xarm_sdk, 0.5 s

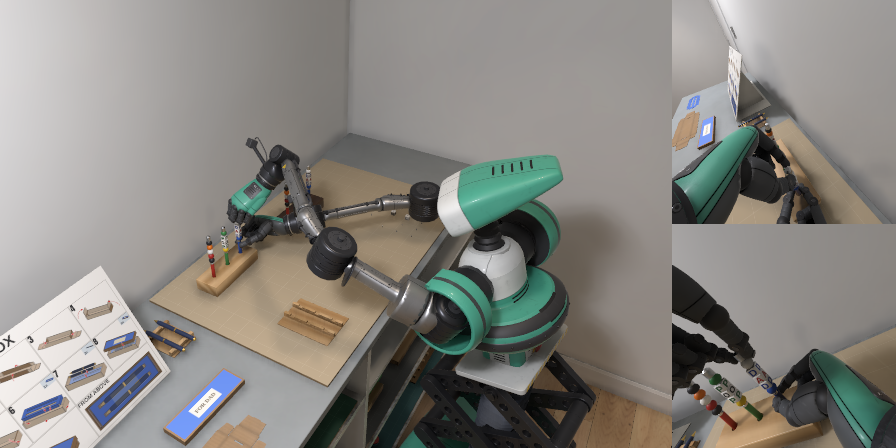R 722 264 77, 17 92 -36, 98 -18 1, 0, tips 16 36 124, 17 55 125, 7 45 63, -10 43 56, -22 42 51. L 718 272 171, 40 -1 -92, -2 -100 1, 3, tips 15 -34 125, 16 -59 126, 7 -44 74, -10 -41 66, -22 -39 59. Base. Camera -314 1120 1092, 51 -63 -58, -78 -63 1
right.set_servo_cartesian([722.1, 264.3, 77.1, 178.3, -68.6, 81.1])
right.set_gripper_position(0)
right.move_thumb(16.0, 36.2, 124.0)
right.move_index(17.1, 55.3, 125.4)
right.move_middle(6.8, 44.8, 62.9)
right.move_ring(-9.8, 42.9, 56.2)
right.move_little(-21.8, 41.8, 50.8)
left.set_servo_cartesian([718.3, 272.4, 170.7, 179.7, -23.3, -1.0])
left.set_gripper_position(25)
left.move_thumb(14.9, -33.7, 124.6)
left.move_index(15.6, -59.2, 125.8)
left.move_middle(6.6, -43.9, 74.0)
left.move_ring(-9.8, -40.5, 65.9)
left.move_little(-21.5, -38.8, 59.4)
base.move(0.0, 0.0, 0.0)

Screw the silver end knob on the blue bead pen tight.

right.set_servo_cartesian([722.2, 264.3, 77.2, 178.3, -68.6, 81.1])
right.move_thumb(19.0, 53.2, 118.0)
right.move_index(19.1, 40.1, 119.5)
right.move_middle(6.7, 45.0, 63.3)
right.move_ring(-9.9, 43.1, 56.1)
right.move_little(-21.5, 41.8, 50.7)
left.set_servo_cartesian([719.6, 273.7, 170.3, 179.3, -23.5, -33.5])
left.set_gripper_position(1)
left.move_thumb(16.0, -46.0, 120.7)
left.move_index(17.9, -46.7, 122.1)
left.move_middle(6.6, -43.9, 71.0)
left.move_ring(-9.8, -40.5, 62.9)
left.move_little(-20.5, -38.8, 56.4)
base.move(0.1, 0.0, 0.0)
